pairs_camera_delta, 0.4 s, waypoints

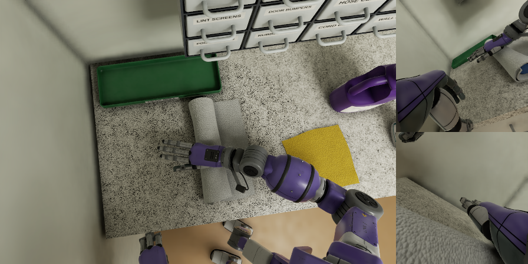R -30 83 927, -47 6 88, -87 -22 -45, 30, tips 56 104 74, 27 143 97, 4 154 102, -17 145 97. L -100 313 789, -6 1 100, 34 94 1, 42, tips 15 -18 124, 21 -75 125, 4 -76 125, -12 -76 122. Base. Camera 951, 1 -15 -99

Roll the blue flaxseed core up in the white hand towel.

R: position x=-1 y=+1 z=+9 rotation rx=-0.3 ry=-0.2 rz=+0.2 grip=-1 thumb thumb_x=+0 thumb_y=+0 thumb_z=+0 index index_x=+0 index_y=+0 index_z=+0 middle middle_x=+0 middle_y=-1 middle_z=+0 ring ring_x=+0 ring_y=+0 ring_z=+0 | L: position x=+0 y=+0 z=+0 grip=+1 thumb thumb_x=+0 thumb_y=+0 thumb_z=+0 index index_x=+0 index_y=+0 index_z=+0 middle middle_x=+0 middle_y=+0 middle_z=-1 ring ring_x=+0 ring_y=+0 ring_z=+0 | base forward=+0 left=+0 turn_left=+0.0
